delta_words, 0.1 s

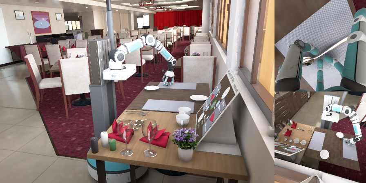R 303 645 2286, -18 98 5, 96 19 -20, 24, tips 0 -20 132, 112 -37 130, 12 16 133, -12 16 132, -113 -36 129. Base. Camera 659, -1 30 95, 100 4 0

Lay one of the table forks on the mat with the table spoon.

R right 3 up 13 near 3 tipaway 0 open 4t500498500i501500499m501501499r499502500l500500500 B500500500
